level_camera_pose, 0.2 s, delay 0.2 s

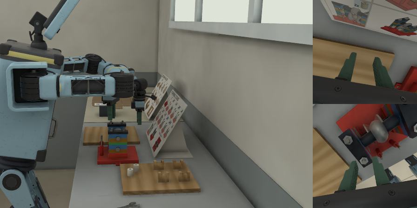R -207 464 1789, 1 100 0, -23 0 -97, 30. L -81 548 2024, 1 100 0, 14 0 -99, 35. Base. Camera 648, 1 22 98, 100 -3 0
R448616697501600500477500403030 L480637756501600500514500401035 B500500500

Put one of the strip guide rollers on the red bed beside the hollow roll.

R458611679500600499484499401038
